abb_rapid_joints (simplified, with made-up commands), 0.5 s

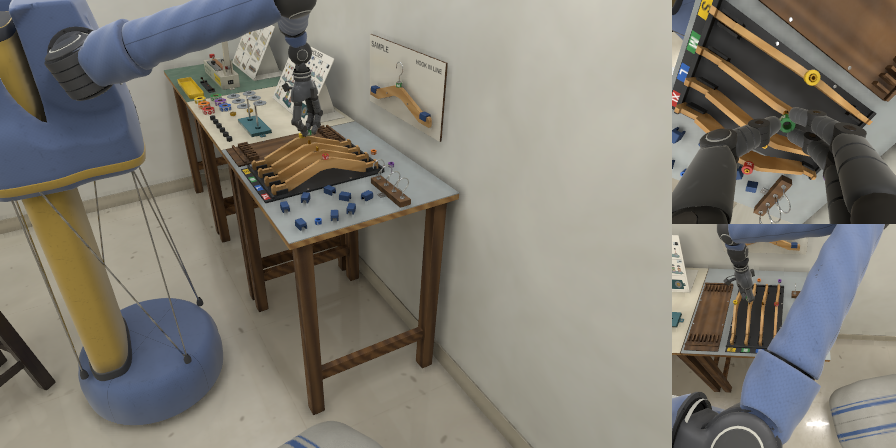R joints 110 27 -116 111 -68 9 140, 713 -83 970, 2 0 -100, 85 53 2, 9, tips 0 -16 176, 15 16 178, -15 15 178. Torso joints 712. Base. Camera 151 -1672 1651, 32 78 -54, 91 -40 -4
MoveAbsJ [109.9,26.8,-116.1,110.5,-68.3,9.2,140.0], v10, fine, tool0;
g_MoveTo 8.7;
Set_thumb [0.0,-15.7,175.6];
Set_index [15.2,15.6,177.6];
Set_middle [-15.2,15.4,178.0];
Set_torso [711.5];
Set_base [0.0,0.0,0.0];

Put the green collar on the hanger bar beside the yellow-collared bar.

MoveAbsJ [108.2,26.6,-117.3,110.5,-66.7,6.5,140.3], v60, fine, tool0;
g_MoveTo 0.0;
Set_thumb [0.0,-3.1,170.4];
Set_index [15.2,4.2,173.5];
Set_middle [-15.2,4.1,173.9];
Set_base [0.0,-0.1,0.0];
